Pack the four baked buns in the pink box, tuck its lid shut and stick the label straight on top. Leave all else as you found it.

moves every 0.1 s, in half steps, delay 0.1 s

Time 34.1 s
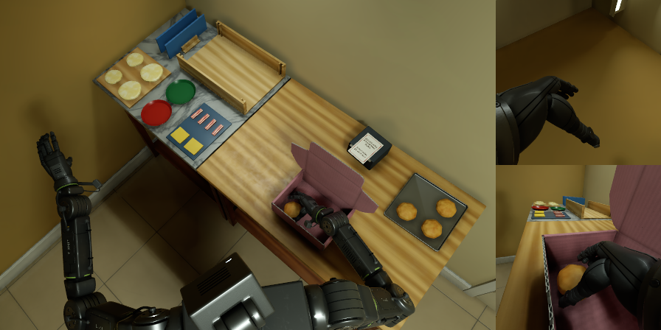C565 R521837369440580502489489599077t512495605i518584606m503584606r489585602l477584588e584795279 L344745390464541584521591465081t513510603i518411604m503410605r489410602l476412586e371775275

R530388512510520534500t500498500i500502500m500502500r500501500l500502499e518486471
R547388494510528534500e517486446
R569410467507534526500r500501500e510488411
R588444438504538515500
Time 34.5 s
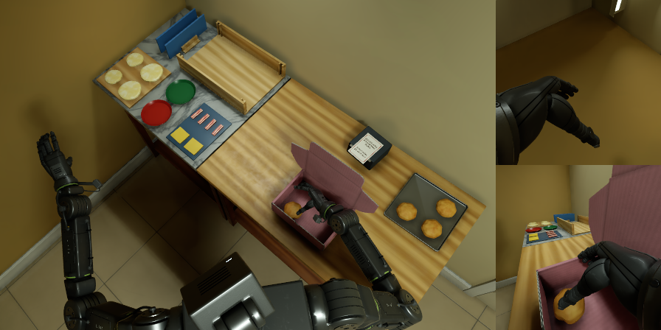C565 R528818370428567516505483598080t512493604i518586605m503586606r489586602l477585587e588792271 L344745390464541584521591465081t513510603i518411604m503410605r489410602l476412586e371775275

R603472416500542504500
R609490404496544498500
R611496400494544495500
R611500398494544495500
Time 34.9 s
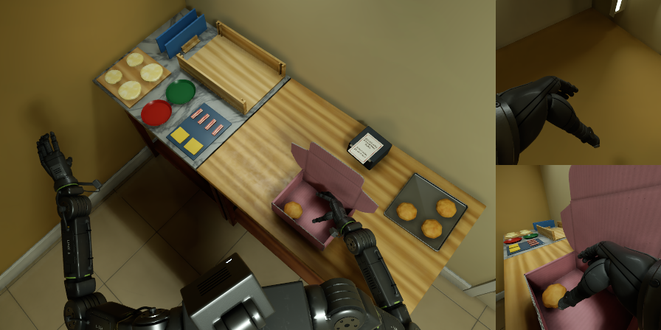C565 R544814357432566532528484594080t512493604i518586605m503586606r489586602l477586587e586788248 L344745390464541584521591465081t513510603i518411604m503410605r489410602l476412586e371775275

R614500402495544493500
R619502406495544493500
R624502418493542492500
R632504430493542492500
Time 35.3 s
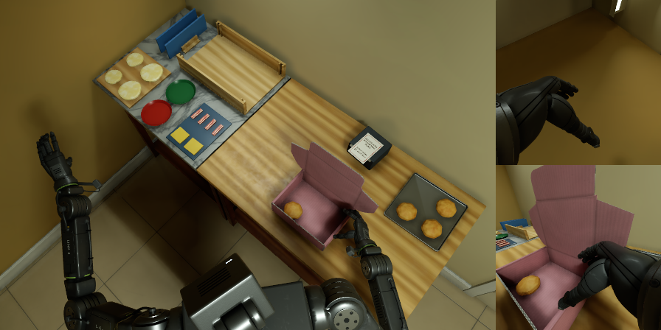C565 R561814344443569543547485587080t512493604i518586605m503586606r489586602l477586587e581783233 L344745390464541584521591465081t513510603i518411604m503410605r489410602l476412586e371775275

R636504448495540493500
R642506464494540495500
R646506484494536495500
R646506502495534496500
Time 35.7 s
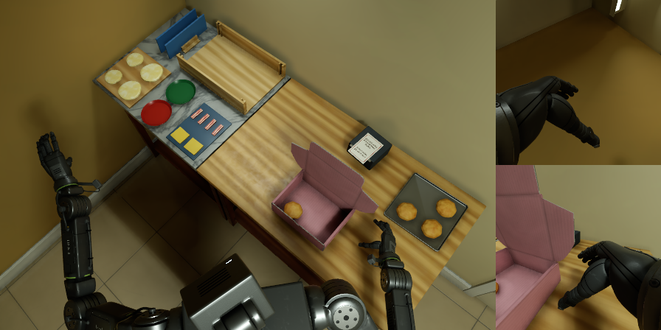C565 R583815337455573552565486575080t512493604i518586605m503586606r489586602l477586587e577777223 L344745390464541584521591465081t513510603i518411604m503410605r489410602l476412586e371775275

R645506522495530496500
R643508536495526496500
R639508548497524496500
R637508553497522496500
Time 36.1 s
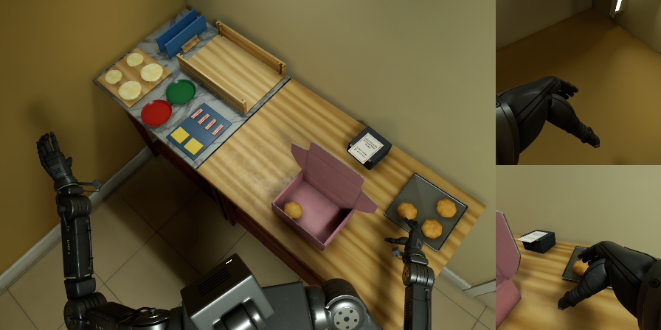C565 R606816341465575556575486564080t512493604i518586605m503586606r489586602l477586587e582778228 L344745390464541584521591465081t513510603i518411604m503410605r489410602l476412586e371775275

R638506556498522495500
R637506557498522495500
R637506557497522496500
R635508557495522496500
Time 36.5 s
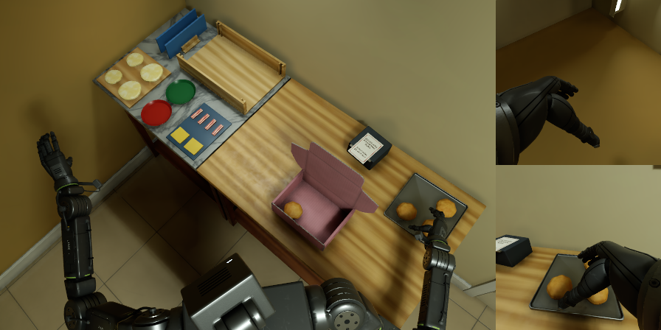C565 R628817351473576559582486556080t512493604i518586605m503586606r489586602l477586587e590780241 L344745390464541584521591465081t513510603i518411604m503410605r489410602l476412586e371775275

R635508557495520496500
R634508558497520496500
R619518549497518496500
R588534534497514496500e527482586
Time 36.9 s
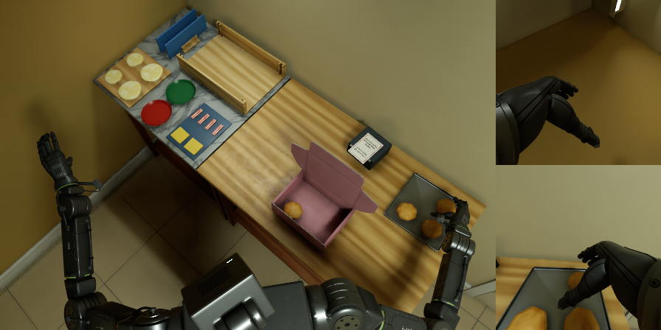C565 R650819361480577560587486547080t512493604i518586605m503586606r489586602l477586587e599778258 L344745390464541584521591465081t513510603i518411604m503410605r489410602l476412586e371775275

R556538518498510495500e513492560
R529528505
R513514500499504497500
hold
